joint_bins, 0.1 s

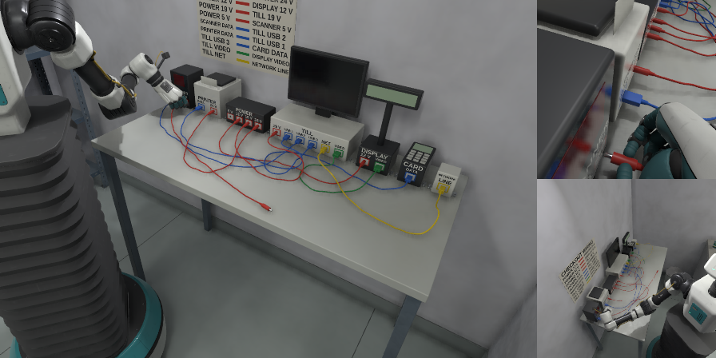R joints 25 16 65 -23 -98 143, 459 -493 20, 35 -27 -90, -79 -60 -12, 1, tips 18 35 106, 19 56 108, 6 45 63, -10 43 56, -22 41 51. Torso joints 433. Base. Camera -1007 -383 695, 76 -27 -59, -31 -95 3

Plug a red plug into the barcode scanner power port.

127 128 130 128 127 128 1 128 128 128 128 128 128 128 128 128 128 128 128 128 128 128 128 128 128 128
